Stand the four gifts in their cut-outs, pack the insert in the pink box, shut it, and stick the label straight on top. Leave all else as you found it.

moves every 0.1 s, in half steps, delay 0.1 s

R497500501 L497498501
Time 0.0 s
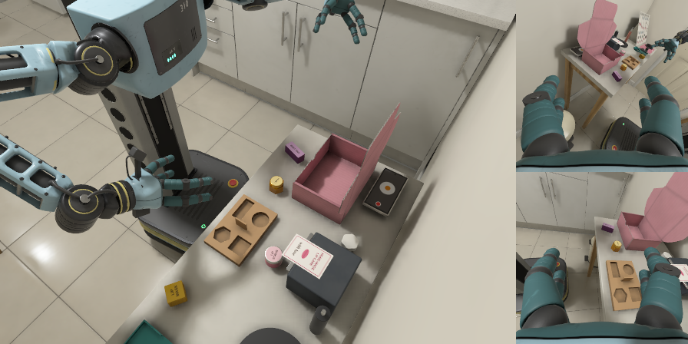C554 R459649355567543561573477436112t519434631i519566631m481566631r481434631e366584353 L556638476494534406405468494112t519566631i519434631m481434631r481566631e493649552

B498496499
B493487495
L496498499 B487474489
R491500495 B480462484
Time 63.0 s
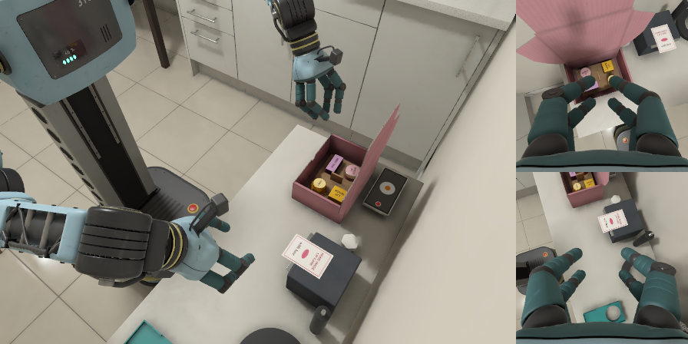C554 R486630304545583533559499420052t519466631i519534631m481534631r481466631e394607316 L535634389534582454420499440018t519517631i519483631m481483631r481517631e493602486

R497496501
R497496501
hold
B503505500
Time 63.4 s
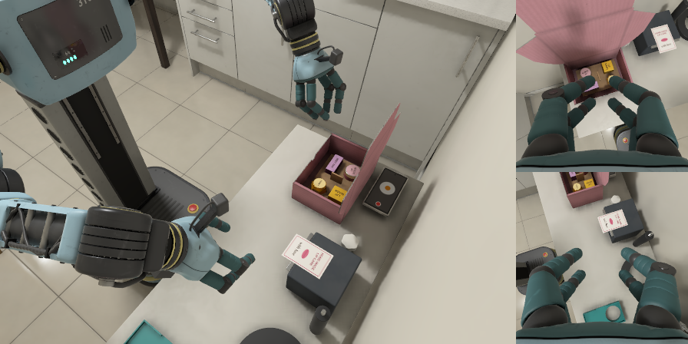C554 R486630304545583533559499419052t519466631i519534631m481534631r481466631e394607316 L535634389534582454420499440018t519517631i519483631m481483631r481517631e493602486

B509514500
B516526500
B523536500
B528545501
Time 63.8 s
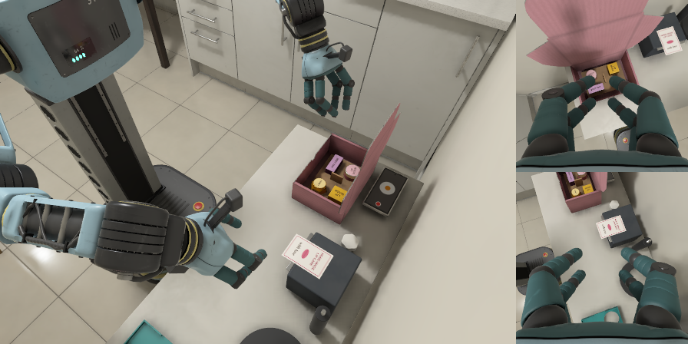C554 R496630308545583533559499419052t519466631i519534631m481534631r481466631e405607321 L545634393534582455420500440018t519517631i519483631m481483631r481517631e504602490

B532551501
B534554500
B535554500
B534553501
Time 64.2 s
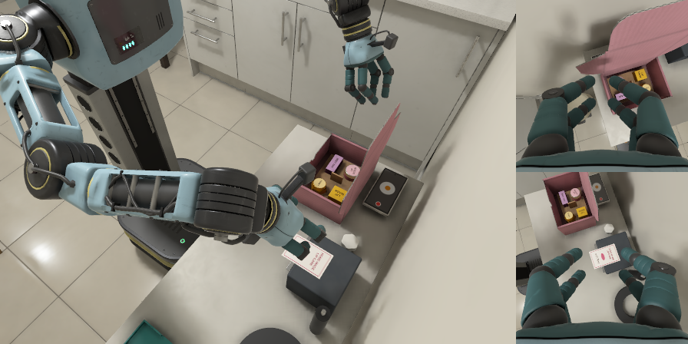C554 R521630319545583533559499420052t519466631i519534631m481534631r481466631e429607331 L570634404534582454420499440018t519517631i519483631m481483631r481517631e528602501

B531550501
B527544500
B522535500
B516525500
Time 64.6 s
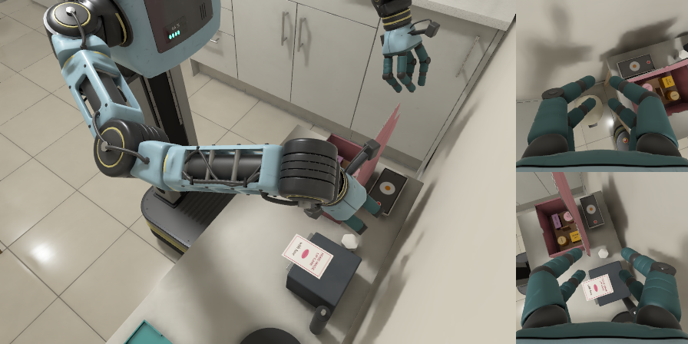C554 R542630329545583532560499420052t519466631i519534631m481534631r481466631e449607340 L591635413534582454420499439018t519517631i519483631m481483631r481517631e548602510

B509514500
hold
hold
hold
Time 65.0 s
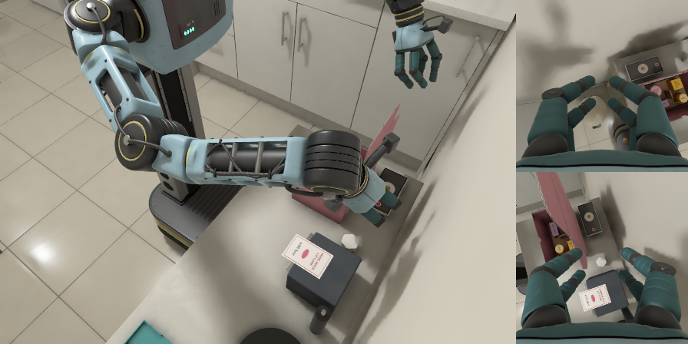C554 R545630329545583533560499420052t519466631i519534631m481534631r481466631e453607341 L594634414534582454420499439018t519517631i519483631m481483631r481517631e552602511

hold
hold
hold
hold
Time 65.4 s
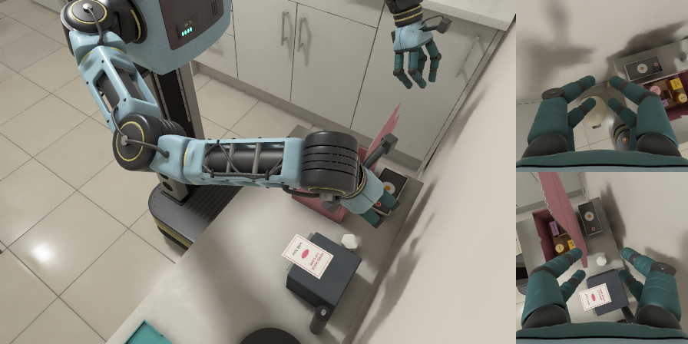C554 R546630330545583533560499420052t519466631i519534631m481534631r481466631e453607342 L595634414534582454420499439018t519517631i519483631m481483631r481517631e552602511

hold
R489508500500494500500t500505500i500495500m500495500r500505500 L479494498500504500500
R480520501500488500500 L460488498500510500500
R468538499499480502500t500505500i500495500m500495500r500505500 L433480491500520500500
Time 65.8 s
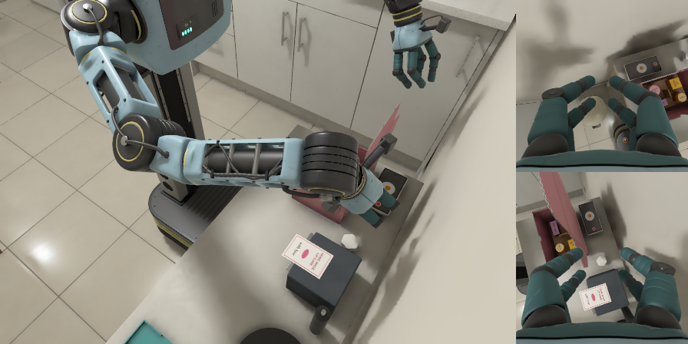C554 R544631330544583534562499421045t519469631i519531631m481531631r481469631e453608341 L592634414533582454419499441018t519517631i519483631m481483631r481517631e552602512

R458548499499474502500t500505500i500495500m500495500r500506500 L412472483500528500500
R451556498499470502500t500505500i500495500m500494500r500506500 L398462469500536500500
R451556498499468502500t500505500i500494500m500494500r500506500 L396456453500542500500
R458548497499474502500t500505500i500494500m500494500r500506500 L404454437500546500500
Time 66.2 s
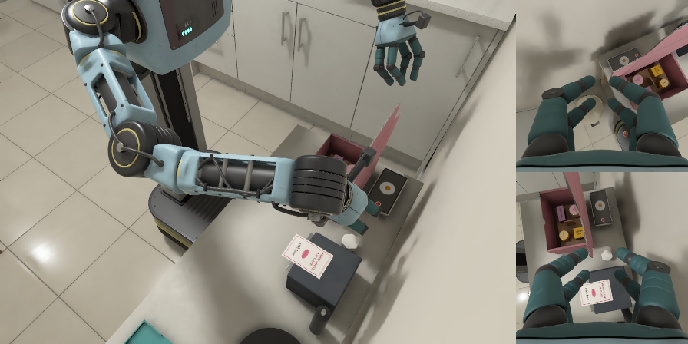C554 R537640329538584540573500432034t519475631i519525631m481525631r481476631e450611341 L577628410525582449410500456018t519517631i519483631m481483631r481517631e552601512

R468536499500480500500t500505500i500494500m500494500r500506500 L417452425500548500500
R480522501500488500500t500505500i500494500m500494500r500506500 L427452416500550500500
Rt500505500i500494500m500494500r500506500 L436450411498550499500
Rt500505500i500494500m500494500r500506500 L439452408498548499500
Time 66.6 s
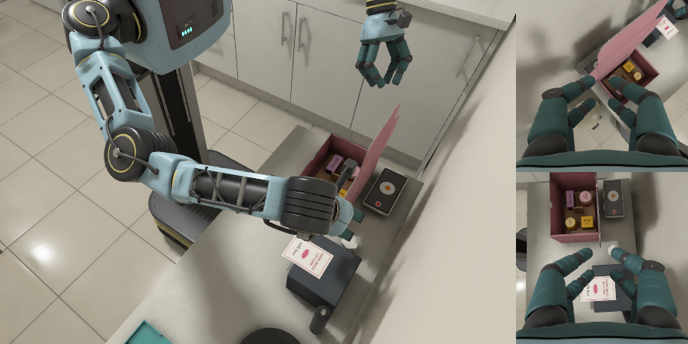C554 R534645329534584543579500439021t519481631i519518631m481518631r481482631e448613341 L564621397510582444402500482018t519517631i519483631m481483631r481517631e554599500

Rt500505500i500494500m500494500r500506500 L444452406498548499500
Rt500505500i500494500m500494500r500506500 L460452397498546499500
Rt500505500i500494500m500494500r500506500 L481454388498546499500
Rt500505500i500494500m500494500r500506500 L503460387498540499500
